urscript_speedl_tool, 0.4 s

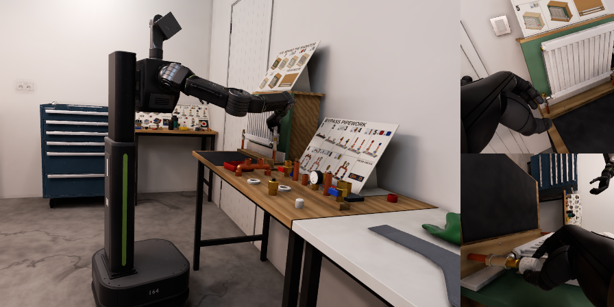R 239 120 1549, 37 82 44, -77 1 64, 10, tips 14 23 104, 14 53 105, 5 38 53, -9 36 47, -18 35 43. L -154 -5 1918, 36 84 -40, -92 24 -32, 24, tips 13 -21 105, 18 -57 105, 3 -57 105, -11 -57 102, -23 -59 91. Base. Camera 1078, 1 16 99, 100 -7 0

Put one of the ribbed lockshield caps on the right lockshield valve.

speedl(in_tool([0.014, 0.003, 0.022, -0.04, 0.00, 0.03]), a=5) # right
rq_move(255) # right
set_thumb([0.000, 0.000, 0.000]) # right
set_index([0.000, 0.000, 0.000]) # right
set_middle([0.000, 0.000, 0.000]) # right
set_ring([0.000, 0.000, 0.000]) # right
set_little([0.000, 0.000, 0.000]) # right
speedl(in_tool([0.000, 0.000, 0.000, 0.00, 0.00, 0.00]), a=5) # left
rq_move(178) # left
set_thumb([0.000, 0.000, 0.000]) # left
set_index([0.000, 0.000, 0.000]) # left
set_middle([0.000, 0.000, 0.000]) # left
set_ring([0.000, 0.000, 0.000]) # left
set_little([0.000, 0.000, 0.000]) # left
set_base([0.000, 0.000, 0.000])
